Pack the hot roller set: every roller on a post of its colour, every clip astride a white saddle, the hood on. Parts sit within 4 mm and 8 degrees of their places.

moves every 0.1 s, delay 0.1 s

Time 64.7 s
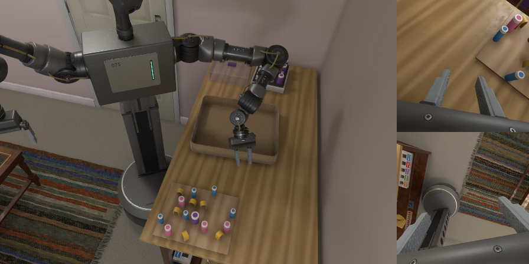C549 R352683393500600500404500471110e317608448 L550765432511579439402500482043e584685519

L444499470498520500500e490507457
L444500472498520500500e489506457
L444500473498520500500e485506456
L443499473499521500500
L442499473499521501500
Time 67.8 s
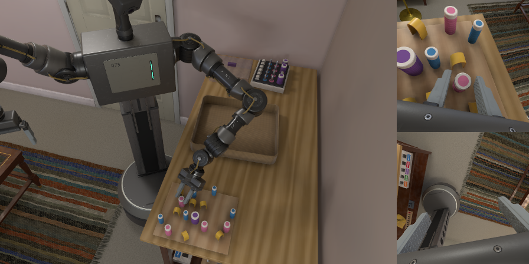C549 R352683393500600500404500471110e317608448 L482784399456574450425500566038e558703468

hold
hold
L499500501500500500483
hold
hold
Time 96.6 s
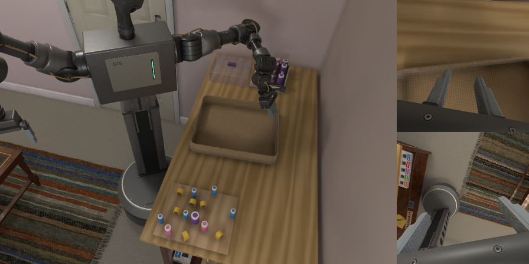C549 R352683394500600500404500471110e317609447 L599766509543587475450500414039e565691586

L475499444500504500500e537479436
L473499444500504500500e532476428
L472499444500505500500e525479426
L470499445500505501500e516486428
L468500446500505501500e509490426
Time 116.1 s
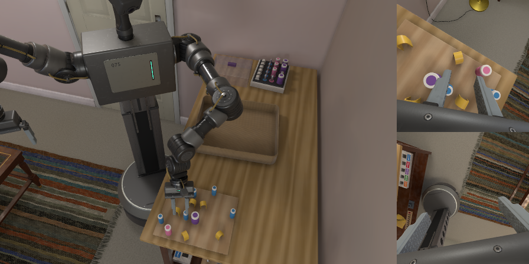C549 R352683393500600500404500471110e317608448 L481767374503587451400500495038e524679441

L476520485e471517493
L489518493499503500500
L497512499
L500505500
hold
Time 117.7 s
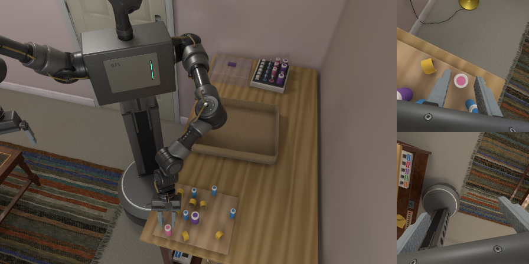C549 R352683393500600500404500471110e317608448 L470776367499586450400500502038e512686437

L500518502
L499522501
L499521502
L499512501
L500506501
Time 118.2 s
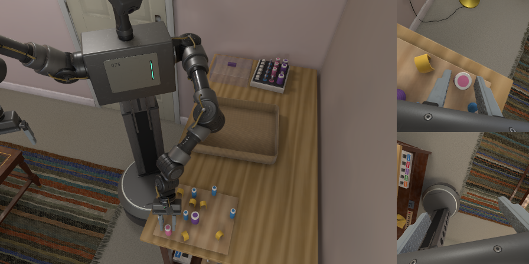C549 R352683393500600500404500471110e317608448 L470785367499587450400500502038e510692438

hold
hold
hold
L500499501500500500483
hold
hold
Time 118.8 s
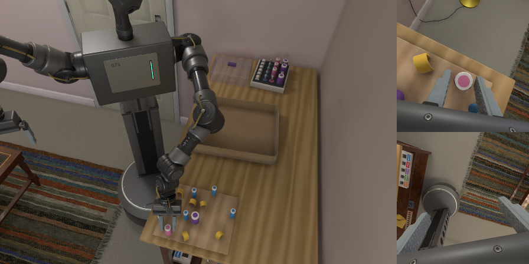C549 R352683393500600500404500471110e317608448 L470786367499587450400500502033e510693438

L499500501500500500493
L500496501500499500500
L500489502500498500500
L504477504500496500504
L509464507500493500500
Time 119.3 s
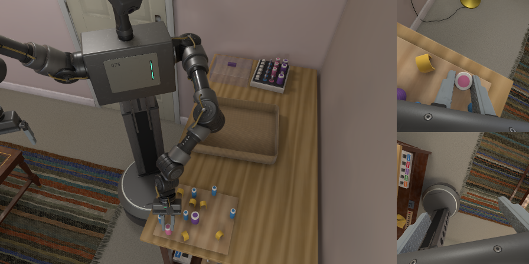C549 R352683393500600500404500471110e317608448 L470783367500587450400500500025e510692438

L518455512500491500500
L526454518500489500500
L535461525500489500500e532470508
L542470529501488500500e534475512
L547480532501488500500e537481516
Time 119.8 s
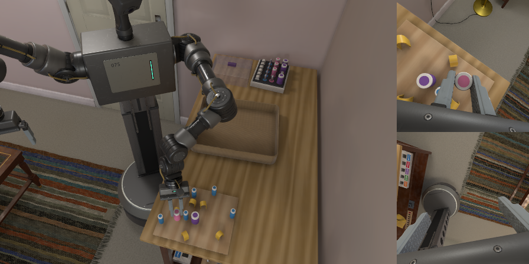C549 R352683393500600500404500471110e317608448 L482763375508586450401500484026e521678440

L549489535501488500500
L551497537500489500500
L551499537500488500500
L552501539501488500500
L551500539501488500500e536495526
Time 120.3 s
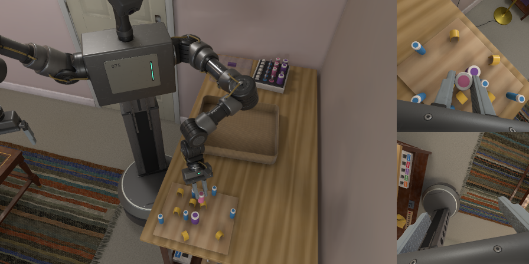C549 R352683393500600500404500471110e317609448 L507759392517586453407499464026e541673450

L550500539500488499500
L549501540500488499500
L548501542501488500500
L547500542501488500500
L547500543500488500500
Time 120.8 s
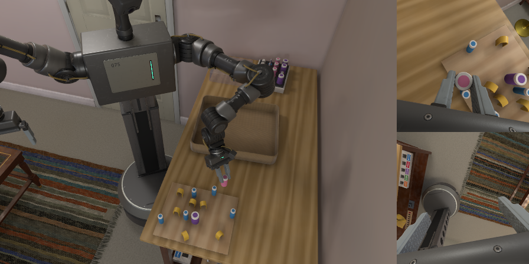C549 R352683393500600500404500471110e317608448 L531759411526587458416500446026e559671465

L546500543500489499500e529499540
L545500545500489499500e527498541
L543500545500488500500e525499543
L541500546500488500500
L541500548500488500500
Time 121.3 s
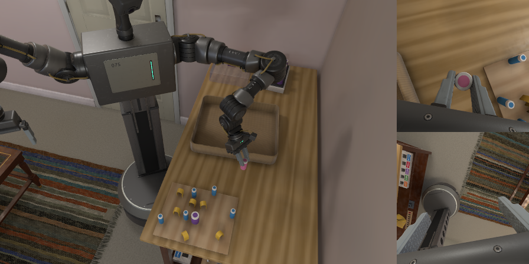C549 R352683393500600500404500471110e317608448 L554759433535587464428500430026e574671486

L539500549500489500500
L538500550500488500500
L537500552501488499500
L535499552501488499500
L533499553500489500500
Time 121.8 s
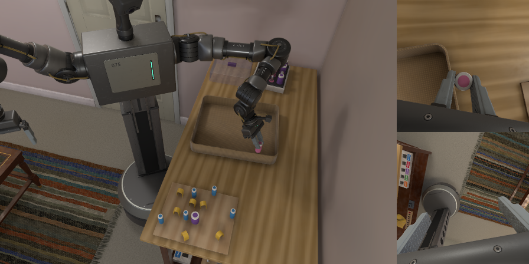C549 R352683393500600500404500471110e317608448 L574759458541587472444500417026e584673514

L532499554500488500500
L530500556500488500500
L528500557500488499500
L526500557500489499500
L524500557500489500500
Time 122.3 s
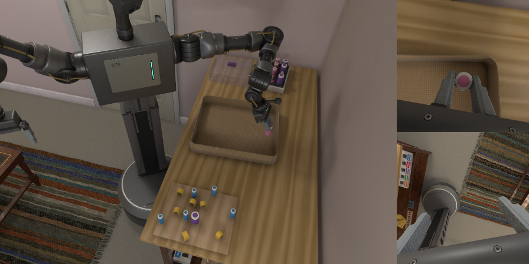C549 R352683393500600500404500471110e317608448 L589759485546587481461500408026e583679548

L523500559500488500500e479502558
L521500559500488500500e478492553
L520499560500488499500e475488549
L518499559500489499500e472494548
L516499559500488499500e470498544
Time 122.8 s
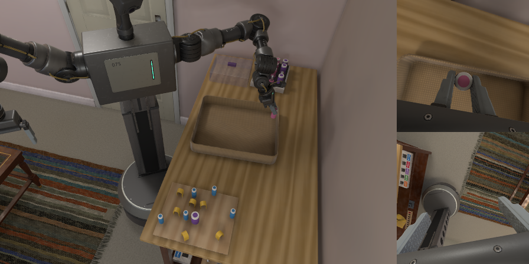C549 R352683394500600500404500471110e317608447 L601759515549587490481500402026e572679577

L515499561500488500500e466502543
L513498560500488500500e466501540
L511498561501489499500e465502538
L509498560501489499500e466503533
L509499561500488500500
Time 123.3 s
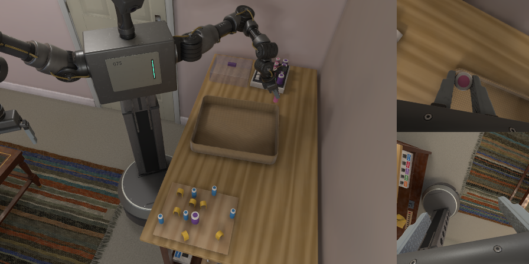C549 R352683394500600500404500471110e317609447 L609759545550587500500500400026e555678598

L510499561500488500500
L510500562500488500500e472503520
L509500563500488499500
L507500562500488499500
L506499562501489499500
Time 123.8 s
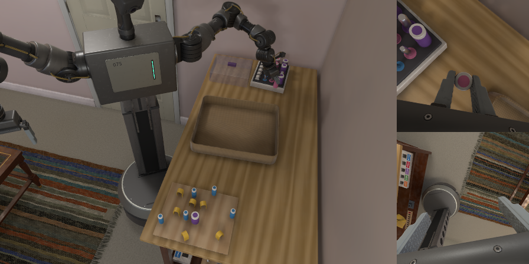C549 R352683394500600500404500471110e317609447 L614759576549587510521500402026e539679610

L506499561500489500500e484502509
L506499557500489500500e489504506
L505501550500490500500
L503504538501493500500
L502504524501495499500
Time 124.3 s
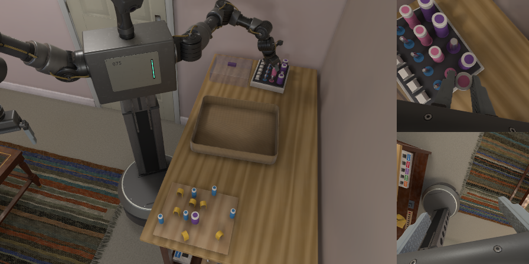C549 R352683394500600500404500471110e317609447 L617759605546587519538500408026e531679615

L500504513
hold
L498500500500500500500
L499499499
hold
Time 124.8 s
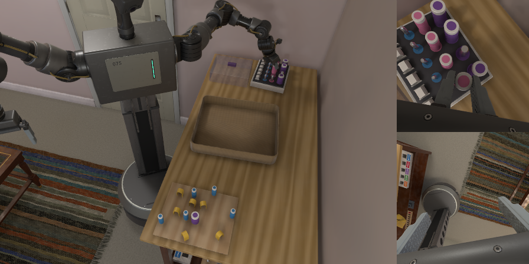C549 R352683394500600500404500471110e317609447 L618761610546586521541500409026e530680615

L499500500
L498506499
L498513499
L499518499
L499521500
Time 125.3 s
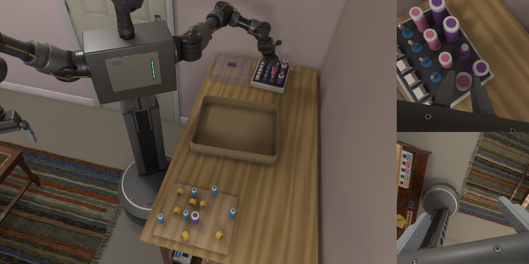C549 R352683394500600500404500471110e317609447 L618764609546586521541500409026e530681615

L499525500
L499527499e510511494
L499523500e509507495
L499514500
L499507500
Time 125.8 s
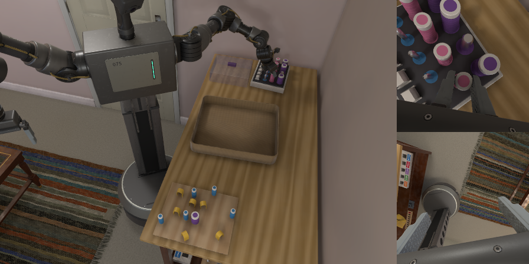C549 R352683394500600500404500471110e317609447 L618776609546586521541500409026e532686614

hold
hold
hold
L499501500499500501510
hold
hold
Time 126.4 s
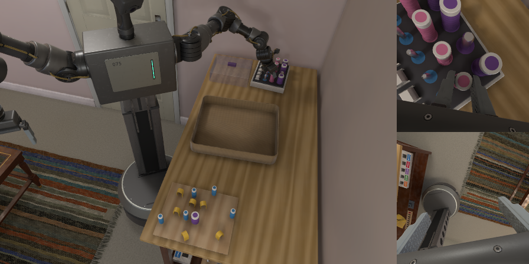C549 R352683394500600500404500471110e317609447 L618777609546587521541500409026e533687613

L499501500500500500500
L499499500
L498493500
L498485500
L498478500
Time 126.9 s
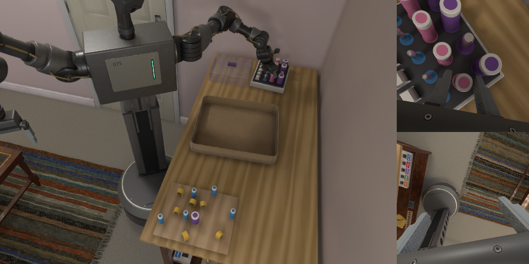C549 R352683394500600500404500471110e317609447 L618776609545587521541500409036e533686614

L499475498
L499479488500502500500
L498487476500505500500
L498494460500509500500e509500495
L498497448500511500500e513504493
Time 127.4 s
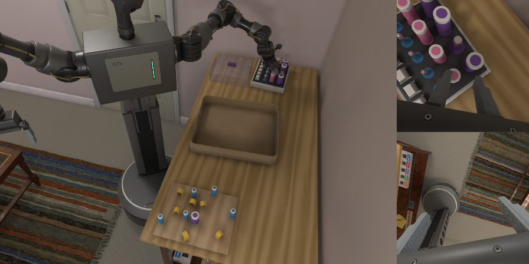C549 R352683394500600500404500471110e317609447 L617766603546587519537500407036e533679614

L498499440500513500500e518504490
L497500440500513500500e521502488
L496500439500513500500e523504485
L495500439500513500500e524505485
L494500439500513500500e526504483
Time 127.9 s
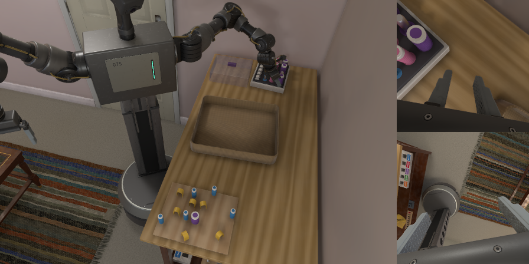C549 R352683394500600500404500471110e317609447 L617766574549587508516500401036e540680610

L493500439500513500500e528503480
L492499439499513500500e527503478
L491499439499513500500e528502476
L489500440500513500500e529504474
L487500440500513500500
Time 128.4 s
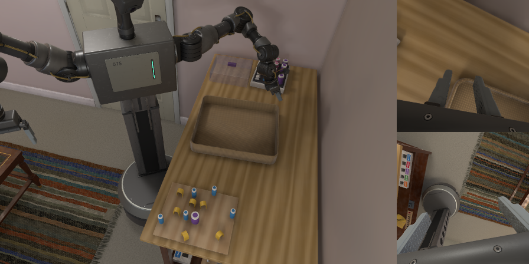C549 R352683394500600500404500471110e317609447 L614766543550586497494500400036e553681600

L485499441500513500500
L483499441500513501500
L481500442500513501500e528501464
L479500442500513500500e526502461
L477499443500513500500e525501459
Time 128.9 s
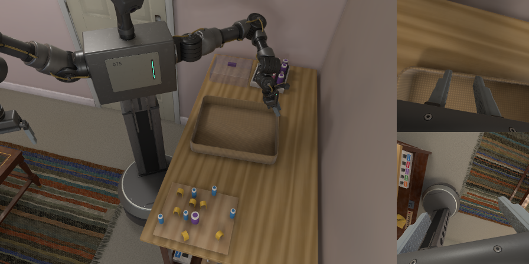C549 R352683394500600500404500471110e317609447 L606766514548587486471500404036e568681583

L474499444500513500500
L472500446500513500500
L469499446499513500500
L467499447500513500500
L465499449500513500500
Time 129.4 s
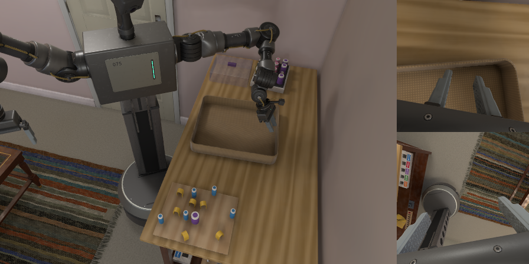C549 R352683394500600500404500471110e317609447 L593766486544587475451500413036e580680560

L464499450500513500500
L462500452500513500500
L460500454500513500500e504498445
L458499456500513501500e499496443
L458499458499513501500e497497445
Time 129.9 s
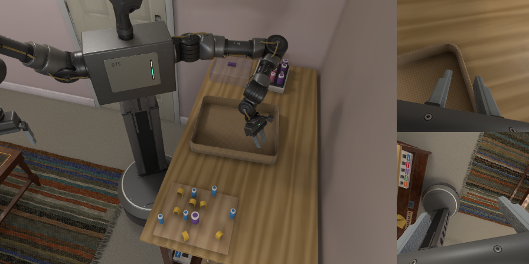C549 R352683393500600500404500471110e317608447 L575766461537587467432501427036e585680531

L458500460499513500500e493499442
L457499461500513500500e489499441
L454500460500514500500e487498441
L452500459500513500500
L451499460500513500500
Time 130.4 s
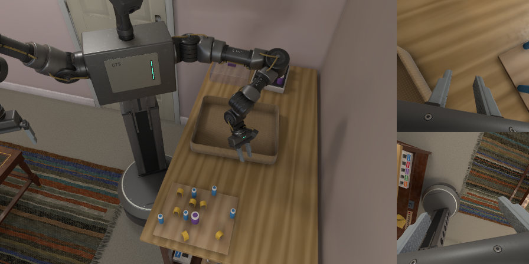C549 R352683394499600500404499471110e317608448 L553766440528587459417500444036e581679503

L452499462500513500500
L453500464500513500500
L453504464499513500500
L454510466499513501500e474507463
L460517472500512501500e478514472
